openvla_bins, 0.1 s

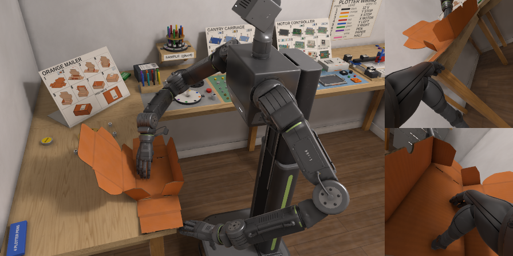R -180 169 1335, -1 82 57, -6 56 -82, 81, tips 12 -11 103, 18 90 103, 4 92 103, -10 93 100, -24 91 84. L 20 389 1129, -29 68 68, 82 54 -19, 81, tips 13 27 93, 18 -105 94, 4 -105 95, -11 -105 93, -23 -97 79. Base. Camera 1769, 1 -82 -57

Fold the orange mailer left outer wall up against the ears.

128 128 128 128 128 128 255 128 128 128 128 128 128 128 128 128 128 128 128 128 128 128 126 119 122 127 129 128 255 128 128 128 128 128 128 128 128 128 128 128 128 128 128 128 128 128 128
